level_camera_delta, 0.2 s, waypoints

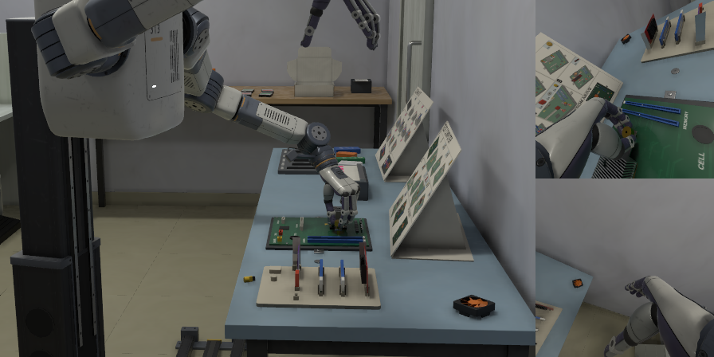R 123 95 1454, 0 100 0, 96 0 -29, 96, tips 15 -12 123, 21 106 124, 4 106 125, -13 107 122, -28 104 102. L 178 584 2032, 0 100 0, -69 0 72, 10, tips 20 -34 124, 24 -61 126, 6 -57 124, -10 -43 56, -22 -42 51. Base. Camera 1431, 0 23 97, 100 0 0

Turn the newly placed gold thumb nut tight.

R498499499500500500500 L499500498500501500491t494474488i497518493m500508495r500501500l501501501 B500500500
